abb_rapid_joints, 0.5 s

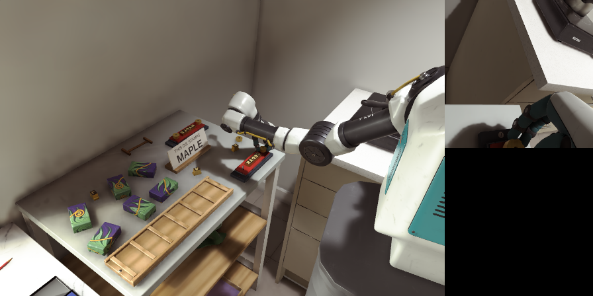R joints 36 18 49 -16 -108 123, 439 -485 904, 1 0 -100, -75 -67 0, 18, tips 15 30 124, 23 63 125, 6 64 125, -10 43 56, -22 42 51. Torso joints 462. Base. Camera 144 562 1654, 33 -75 -58, -90 -43 4
MoveAbsJ [36.1,17.6,49.2,-16.3,-108.0,122.8], vmax, fine, tool0;
g_MoveTo 18.4;
Set_thumb [14.8,29.7,124.3];
Set_index [23.5,62.6,125.0];
Set_middle [5.9,63.5,125.1];
Set_ring [-9.7,42.7,56.2];
Set_little [-22.1,42.0,51.2];
Set_torso [462.0];
Set_base [0.0,0.0,0.0];

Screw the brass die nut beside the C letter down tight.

MoveAbsJ [45.6,18.1,33.3,-11.3,-108.9,138.5], vmax, fine, tool0;
g_MoveTo 3.4;
Set_thumb [17.0,46.3,119.2];
Set_index [22.2,54.8,122.5];
Set_middle [6.2,55.4,122.1];
Set_ring [-9.9,42.0,55.7];
Set_little [-21.7,41.6,51.3];
